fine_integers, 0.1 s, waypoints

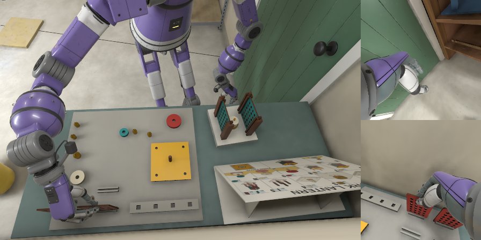R 536 -480 952, 21 38 -90, 92 -38 5, 0, tips 15 40 124, 23 53 126, 5 53 125, -10 41 57. L 168 302 471, -5 -6 -100, -64 -77 8, 40, tips 15 -19 124, 21 -74 125, 4 -74 125, -12 -75 122. Base. Camera 682 -299 1572, -41 22 -89, 43 90 2
53607,-47965,95174,-23880,-16174,-5809,0,1469,3963,12422,2298,5338,12599,536,5306,12524,-1002,4117,5694,16817,30219,47136,28832,-10387,-469,3993,1523,-1918,12414,2093,-7381,12517,414,-7442,12521,-1237,-7513,12169,0,0,0

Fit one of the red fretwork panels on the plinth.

53306,-46760,97910,-23857,-16288,-5677,0,1713,5835,11670,2111,4328,12176,534,4413,12076,-1003,4243,5588,16858,30224,47208,28787,-10511,-443,4016,1535,-1893,12419,2089,-7385,12515,409,-7468,12537,-1240,-7499,12166,18,19,2
